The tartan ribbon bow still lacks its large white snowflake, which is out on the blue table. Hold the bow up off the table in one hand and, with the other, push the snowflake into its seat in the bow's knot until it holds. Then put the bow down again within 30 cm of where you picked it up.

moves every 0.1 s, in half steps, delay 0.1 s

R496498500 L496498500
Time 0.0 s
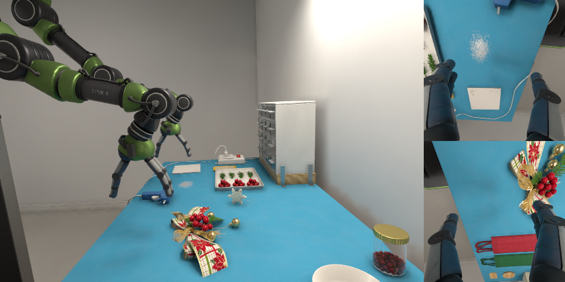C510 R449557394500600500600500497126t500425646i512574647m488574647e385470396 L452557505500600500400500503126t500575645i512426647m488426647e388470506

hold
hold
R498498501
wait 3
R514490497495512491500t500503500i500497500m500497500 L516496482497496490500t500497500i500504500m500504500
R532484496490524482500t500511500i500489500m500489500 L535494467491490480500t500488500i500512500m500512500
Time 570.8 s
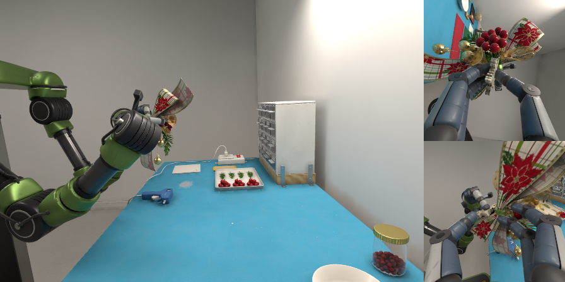C510 R449512429513504599595529487045t500461646i512535647m488512647e388564385 L445514443540505409510401499000t500507643i512490647m488489647e358587503

R497498499506504519500t500512500i500487500
R499498498509506525500t500513500i500487499
R498496496508506527500t500503499i500496499m500497500
R499496498509504529500t500513495i500488496m500487496
R498496496508504527500t500523489i500479492m500478491
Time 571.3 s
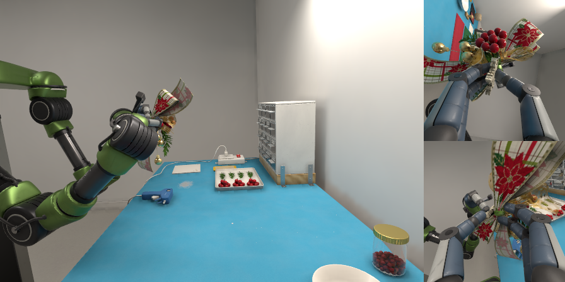C510 R449512429515501599589542486024t500477645i512524647m488512646e386566385 L445514442540505409510401499000t500507643i512490647m488489647e358587503

R497496499510504527500t500529486i500474490m500474488
R497496499510504527500t500520490i500480492m500480490
R496494500511504528500t500488507i500506504m500522505
R496496500508504523500i500511506m500527506
Rt500486508i500512506m500530506
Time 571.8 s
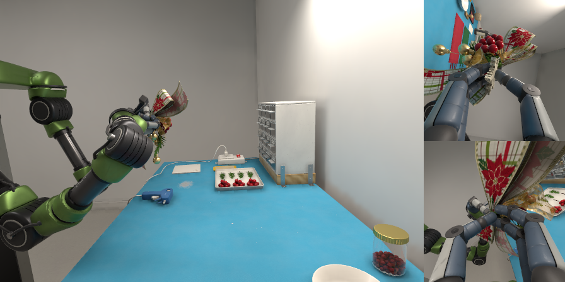C510 R449512428518498598579560487000t500493640i512512644m488502642e382569385 L445513443540505408510401499000t500507643i512490647m488490647e358587503

R498498501502502508500i500507503m500525504
Rm500520503
Ri500499500
Rm500506501
Ri500498499m500500501
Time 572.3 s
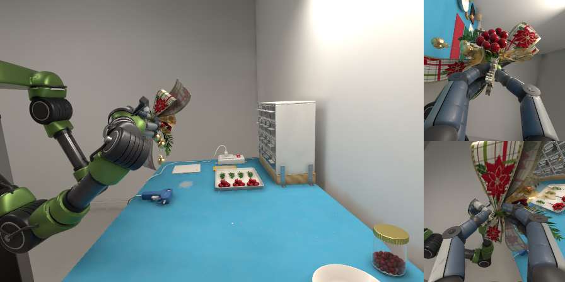C510 R449511428519498598576564487027t500482645i512521648m488531647e381571385 L445514443540505409510401499000t500507643i512490647m488489647e358587503

Ri500497499m500489500
Ri500497499m500487499
Ri500497499m500488499
Ri500498499m500490498
Rm500491498
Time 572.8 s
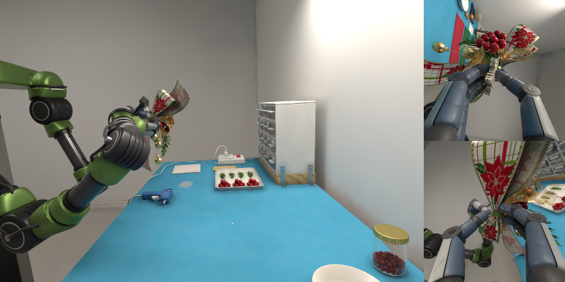C510 R449511428519498598576564486021t500482645i512517647m488522648e381571385 L445514443540505408510401499000t500507643i512490647m488489647e358587503

Rm500492498
Rm500492498
hold
Ri500502500m500493498
hold
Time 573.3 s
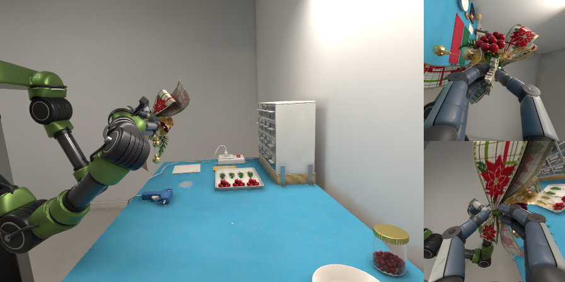C510 R449511428519498598576564486018t500482645i512515646m488518647e381571385 L445513443540505408510401499000t500507643i512490647m488489647e358587503

hold
Ri500503501
hold
Ri500504501m500493497
Ri500504501
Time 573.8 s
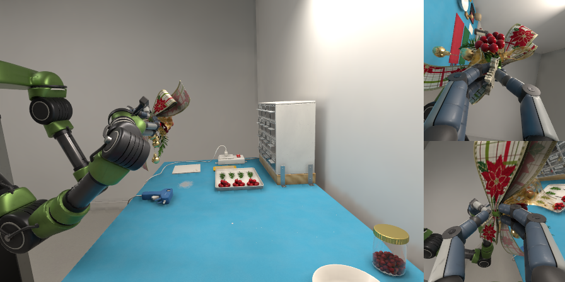C510 R449511428519498598576564486018t500482645i512516646m488518647e381571385 L445514443540505408510401499000t500507643i512490647m488489647e358587503

hold
hold
Ri500505502
hold
hold
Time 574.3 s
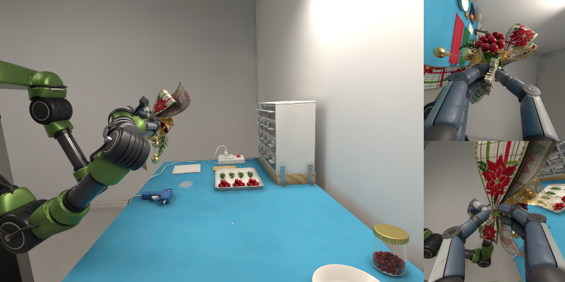C510 R449511428519498598576564486018t500482645i512516646m488517646e381571385 L445514443540505408510401499000t500507643i512490647m488489647e358587503

Rm500493498
Ri500505501
hold
hold
hold
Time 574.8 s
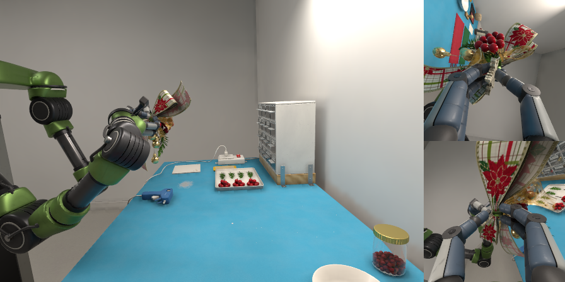C510 R449511428519498598576564486018t500482645i512517647m488518647e381571385 L445514443540505409510401499000t500507643i512490647m488489647e358587503

hold
hold
hold
Rm500492498
hold
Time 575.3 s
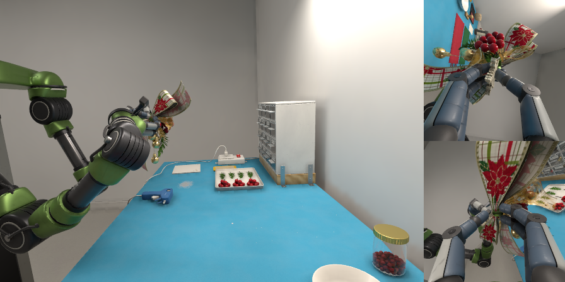C510 R449511428519498598576564486018t500482645i512517647m488518647e381571385 L445514443540505409510401499000t500507643i512490647m488489647e358587503

hold
hold
hold
hold
hold
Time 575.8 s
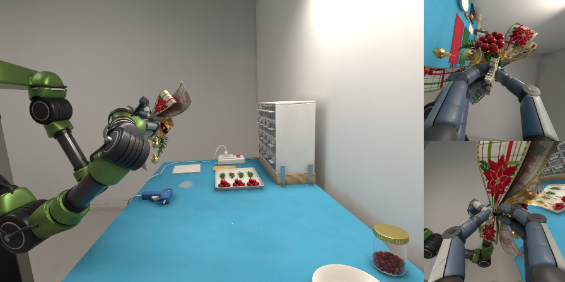C510 R449511428519498598576564486018t500482645i512517647m488517647e381571385 L445514443540505409510401499000t500507643i512490647m488489647e358587503

hold
hold
Rm500493497
R497498504501504502500
R498498508502508504500
R499496510501514506500
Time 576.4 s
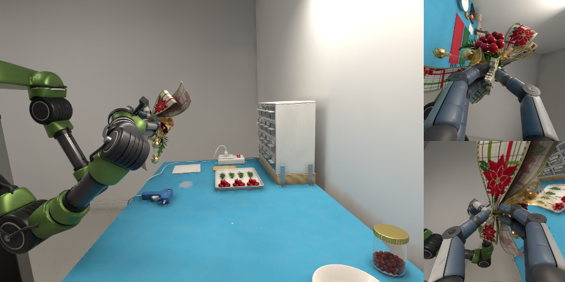C510 R449511428520498598576564486018t500482645i512517647m488517646e381571385 L445514443540505409510401499000t500507643i512490647m488489647e358587503

R498496513501518506500
R498494513501516506500m500493498
hold
hold
Rm500494499
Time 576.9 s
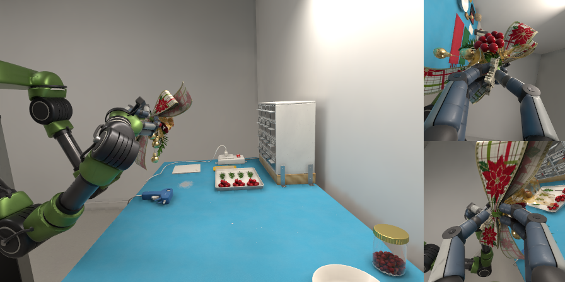C510 R449511429530499595571567479018t500482645i512517647m488517646e377574386 L445513443540505409510401499000t500507643i512490647m488489647e358587503

hold
hold
R497498504
hold
hold
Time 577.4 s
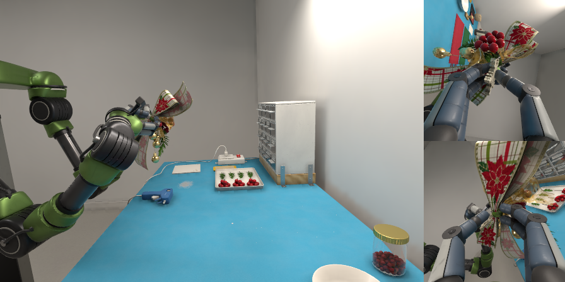C510 R449511429530499595571567479018t500482645i512518647m488517646e377574386 L445513443541505409510401499000t500507643i512490647m488489647e358587503

hold
Rm500494499
hold
hold
Ri500503501
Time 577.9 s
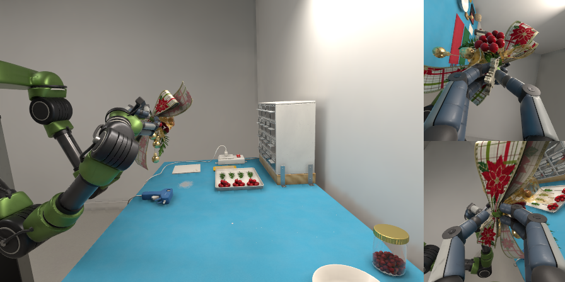C510 R449511429530498595571567479018t500482645i512518647m488517646e377574386 L445513443540505409510401499000t500507643i512490647m488489647e358587503

hold
Rm500494499
hold
hold
hold
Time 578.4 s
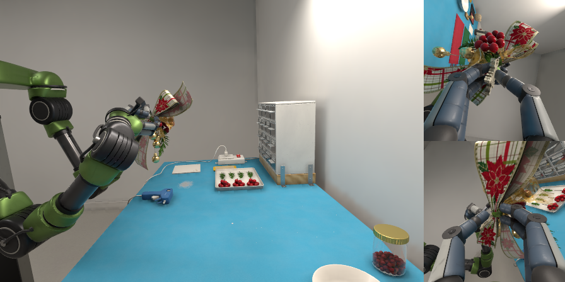C510 R449511429530498595571567479018t500482645i512518647m488517647e377574386 L445513443541505409510401499000t500507643i512490647m488489647e358587503

hold
hold
hold
hold
hold
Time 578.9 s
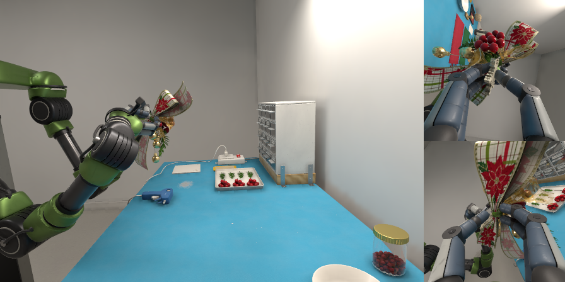C510 R449511429530498595571567479018t500482645i512518647m488517647e377574386 L445513443541505409510401499000t500507643i512490647m488489647e358587503

hold
Ri500502501
hold
hold
hold
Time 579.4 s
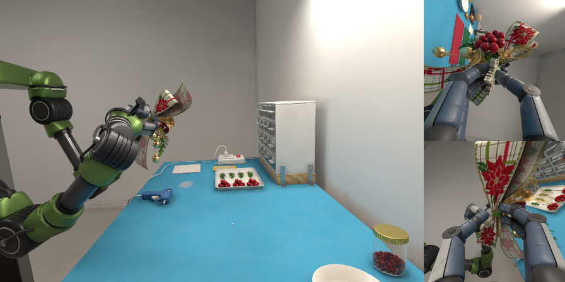C510 R449511429530498595571567479018t500482645i512517647m488517647e377574386 L445513443540505409510401499000t500507643i512490647m488489647e358587503

hold
Ri500502500m500495499
hold
hold
hold
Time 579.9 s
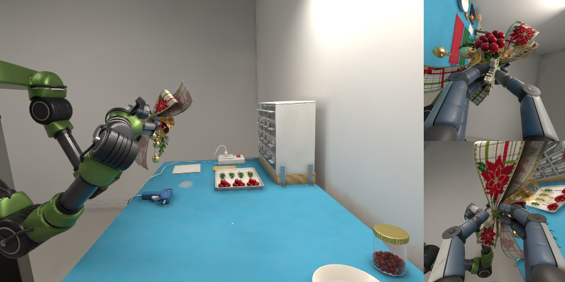C510 R449511429530498595571567479018t500482645i512517647m488517647e377574386 L445513443540505409510400499000t500507643i512490647m488489647e358587503

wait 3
R498496505
R500494504i500503501
R500492504
hold
hold
Rm500496498
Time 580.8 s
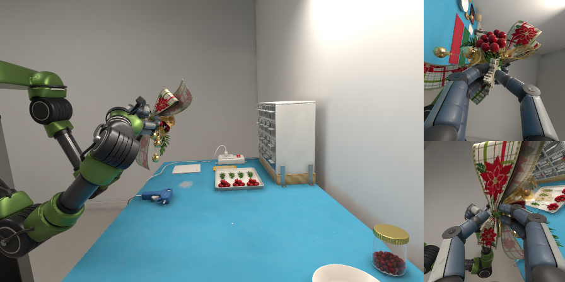C510 R450511429530499595571567479018t500482645i512517647m488517647e377574386 L445513443541505409510400499000t500507643i512490647m488489647e358587503

hold
hold
Rm500495499
hold
hold
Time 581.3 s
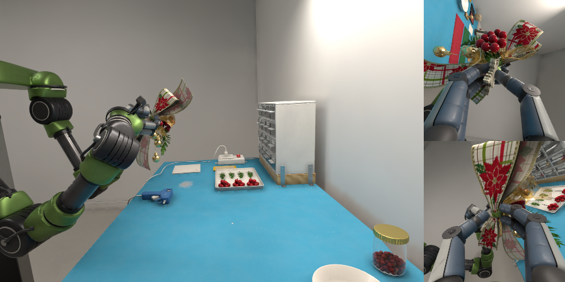C510 R450511429530499595571567479019t500482645i512517647m488518646e377574386 L445513443540505409510400499000t500507643i512490647m488489647e358587503

hold
hold
hold
hold
Rm500494499
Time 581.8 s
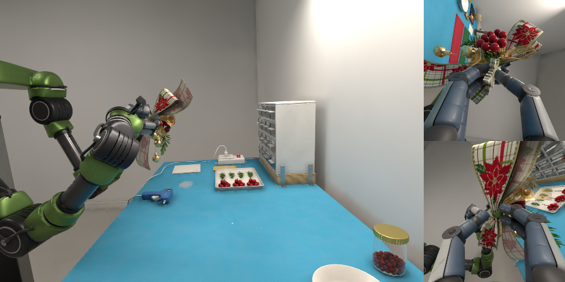C510 R450511429530499595571567479019t500482645i512517647m488518646e377574386 L445513443540505409510400499000t500507643i512490647m488489647e358587503

hold
hold
Ri500502500
hold
hold
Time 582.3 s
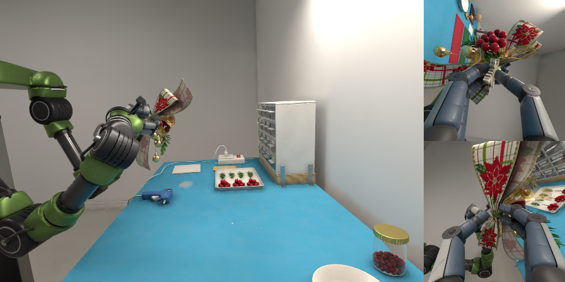C510 R450511429530499595571567479018t500482645i512517647m488518647e377574386 L445513443540505409510400499000t500507643i512490647m488489647e358587503

hold
Ri500503501
hold
hold
hold
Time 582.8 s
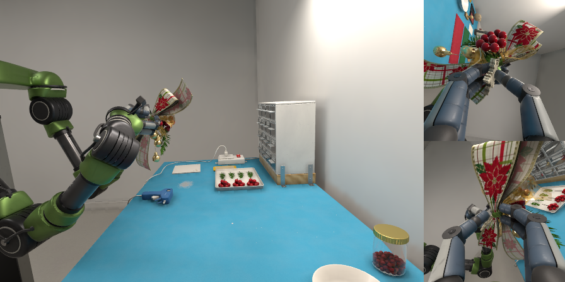C510 R450511429530499595571567479018t500482645i512517646m488517647e377574386 L445513443540505409510400499000t500507643i512490647m488489647e358587503

Ri500503501
hold
hold
hold
hold
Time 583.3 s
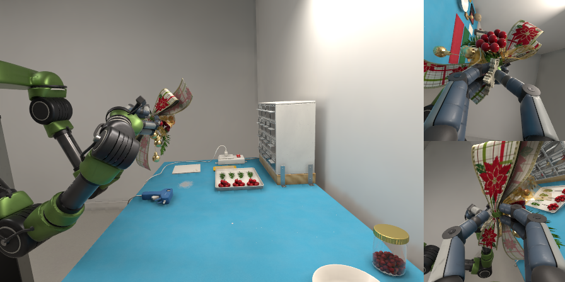C510 R450511429530499595571567479018t500482645i512517646m488517647e377574386 L445513443540505409510400499000t500507643i512490647m488489647e358587503

hold
hold
hold
hold
hold
